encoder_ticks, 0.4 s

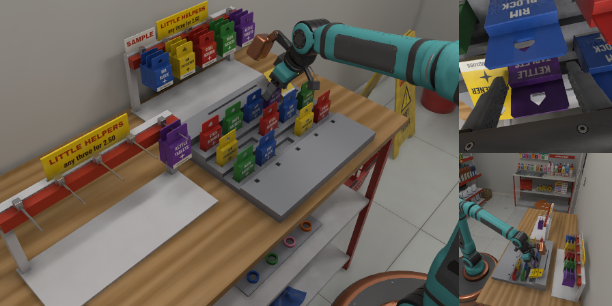R joints 34 -2 109 8 50 -20, 618 -339 102, 40 -13 -91, 31 95 0, 69. Camera 313 716 854, 28 -68 -68, -91 -40 2
2430,2020,3284,2143,2615,1823,69

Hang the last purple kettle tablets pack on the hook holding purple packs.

2429,2025,3287,2144,2608,1822,66
